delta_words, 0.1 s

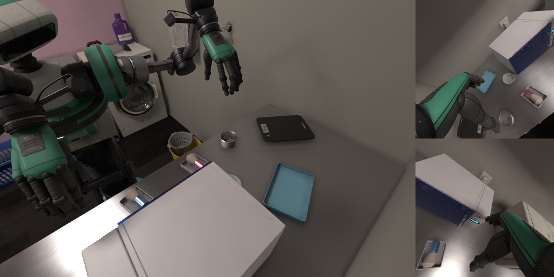R -298 324 224, 0 100 0, 52 0 -85, 96, tips 15 -12 123, 21 106 124, 4 106 125, -13 107 122, -28 104 102. L 14 263 532, 0 100 0, -52 0 85, 96, tips 15 12 123, 21 -106 124, 4 -106 125, -13 -107 122, -28 -104 102. Camera 568, -4 68 73, 100 6 0

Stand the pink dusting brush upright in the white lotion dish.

R up 26 away 1 tipnear 1 L up 27 away 1 tipnear 1
